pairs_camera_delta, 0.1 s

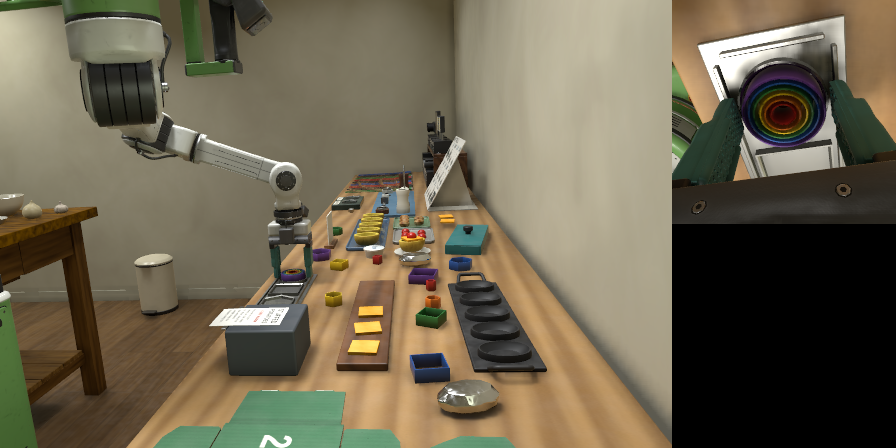R -103 115 1294, 6 98 19, 99 -4 -14, 67. Base. Camera 386, -6 -98 -20

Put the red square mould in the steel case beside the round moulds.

position x=+0 y=-13 z=-1 rotation rx=+0.1 ry=+0.0 rz=+0.0 grip=+6 | base forward=+0 left=+0 turn_left=+0.0
